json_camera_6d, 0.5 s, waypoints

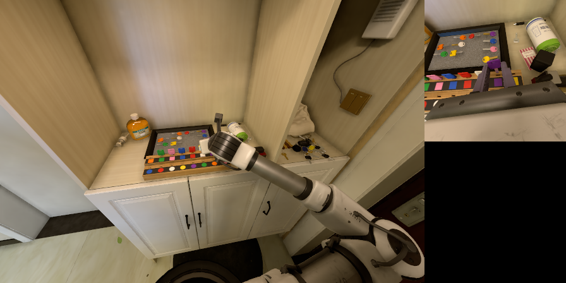R -2 2 583, -16 -5 99, 96 -22 14, 26. Base. Head -12 38. Camera 457, 0 -79 -61
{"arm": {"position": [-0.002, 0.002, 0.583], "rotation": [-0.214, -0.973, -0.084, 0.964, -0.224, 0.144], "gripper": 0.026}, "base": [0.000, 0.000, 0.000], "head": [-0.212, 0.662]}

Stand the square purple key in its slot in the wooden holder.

{"arm": {"position": [0.002, 0.009, 0.583], "rotation": [-0.090, -0.985, -0.144, 0.985, -0.109, 0.131], "gripper": 0.000}, "base": [0.000, 0.000, 0.000], "head": [-0.213, 0.662]}
